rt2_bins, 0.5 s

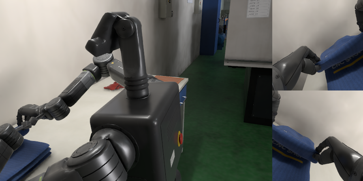R 598 -102 954, 57 -2 -82, 82 -3 57, 2, tips 20 37 125, 21 55 127, 9 53 126, -13 47 122, -27 49 109. L 606 95 954, 57 -3 -82, -82 3 -57, 4, tips 10 -33 125, 22 -52 126, 2 -53 128, -13 -50 123, -28 -49 109. Base. Camera -167 544 1405, 33 -88 -33, -94 -34 -3

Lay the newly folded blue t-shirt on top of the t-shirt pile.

0 102 130 101 128 133 127 255 128 128 128 128 128 128 128 128 128 128 128 128 128 128 128 102 130 101 129 133 128 255 128 128 128 128 128 128 128 128 128 128 128 128 128 128 128 128 128 128
